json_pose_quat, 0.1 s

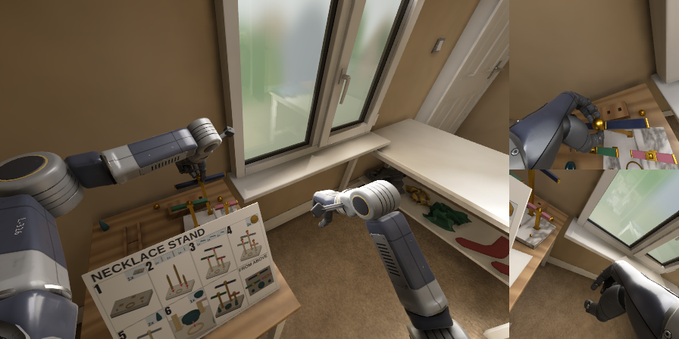R 505 -166 929, 0 0 -100, 95 30 0, 11, tips 15 29 124, 15 65 125, 6 43 74, -10 40 66, -22 39 60. L 612 238 987, 0 -1 -100, -63 -78 1, 23, tips 15 -27 124, 24 -66 125, 6 -64 125, -10 -41 60, -22 -40 54. Base. Head 4 39. Camera 120 6 1434, 77 6 -64, 7 -100 0
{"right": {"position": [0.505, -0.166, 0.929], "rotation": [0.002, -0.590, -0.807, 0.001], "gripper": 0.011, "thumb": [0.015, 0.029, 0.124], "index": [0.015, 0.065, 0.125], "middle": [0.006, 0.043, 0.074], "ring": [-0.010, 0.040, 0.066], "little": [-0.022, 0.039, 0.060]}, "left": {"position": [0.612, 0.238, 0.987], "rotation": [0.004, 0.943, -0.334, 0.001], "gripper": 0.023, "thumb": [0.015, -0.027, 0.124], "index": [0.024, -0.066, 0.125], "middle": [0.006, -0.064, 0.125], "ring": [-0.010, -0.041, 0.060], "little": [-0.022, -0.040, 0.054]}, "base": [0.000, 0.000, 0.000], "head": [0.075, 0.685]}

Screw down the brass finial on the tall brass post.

{"right": {"index": [0.016, 0.065, 0.125], "little": [-0.021, 0.039, 0.059]}, "left": {"position": [0.611, 0.237, 0.987], "rotation": [0.005, 0.949, -0.314, 0.001], "gripper": 0.005, "thumb": [0.015, -0.032, 0.124], "index": [0.024, -0.061, 0.125], "middle": [0.006, -0.060, 0.126], "ring": [-0.010, -0.041, 0.066], "little": [-0.021, -0.039, 0.060]}}
